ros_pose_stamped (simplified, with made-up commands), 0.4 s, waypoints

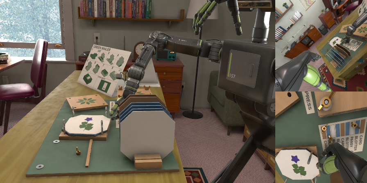R 630 -203 60, 85 33 -41, -40 -11 -91, 3, tips 15 34 124, 16 60 125, 6 43 69, -10 40 61, -22 40 56. L 461 202 460, 0 0 -100, -83 56 0, 96, tips 15 12 123, 21 -106 124, 4 -106 125, -13 -107 122, -28 -104 102. Base. Camera 998 764 508, -43 -85 -31, -90 44 2
right_pose: {position: {x: 0.6301, y: -0.2029, z: 0.0599}, orientation: {x: -0.682, y: 0.489, z: -0.298, w: 0.455}}
right_gripper: {position: 0.0027}
right_thumb: {thumb_x: 0.0150, thumb_y: 0.0338, thumb_z: 0.1243}
right_index: {index_x: 0.0158, index_y: 0.0595, index_z: 0.1253}
right_middle: {middle_x: 0.0065, middle_y: 0.0435, middle_z: 0.0688}
right_ring: {ring_x: -0.0098, ring_y: 0.0403, ring_z: 0.0613}
right_little: {little_x: -0.0215, little_y: 0.0397, little_z: 0.0557}
left_pose: {position: {x: 0.4609, y: 0.2021, z: 0.4597}, orientation: {x: -0.467, y: 0.884, z: 0.002, w: 0.000}}
left_gripper: {position: 0.0960}
left_thumb: {thumb_x: 0.0150, thumb_y: 0.0120, thumb_z: 0.1231}
left_index: {index_x: 0.0211, index_y: -0.1056, index_z: 0.1242}
left_middle: {middle_x: 0.0040, middle_y: -0.1062, middle_z: 0.1253}
left_ring: {ring_x: -0.0125, ring_y: -0.1069, ring_z: 0.1215}
left_little: {little_x: -0.0281, little_y: -0.1044, little_z: 0.1022}
base: {forward: 0.0000, left: 0.0000, turn_left: 0.000}

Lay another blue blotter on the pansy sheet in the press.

right_pose: {position: {x: 0.6241, y: -0.1993, z: 0.0592}, orientation: {x: -0.683, y: 0.490, z: -0.294, w: 0.455}}
right_gripper: {position: 0.0023}
right_thumb: {thumb_x: 0.0157, thumb_y: 0.0343, thumb_z: 0.1243}
right_index: {index_x: 0.0154, index_y: 0.0599, index_z: 0.1249}
right_middle: {middle_x: 0.0065, middle_y: 0.0440, middle_z: 0.0728}
right_ring: {ring_x: -0.0098, ring_y: 0.0404, ring_z: 0.0643}
right_little: {little_x: -0.0216, little_y: 0.0400, little_z: 0.0579}
left_pose: {position: {x: 0.4608, y: 0.2023, z: 0.4596}, orientation: {x: -0.467, y: 0.884, z: 0.002, w: 0.000}}
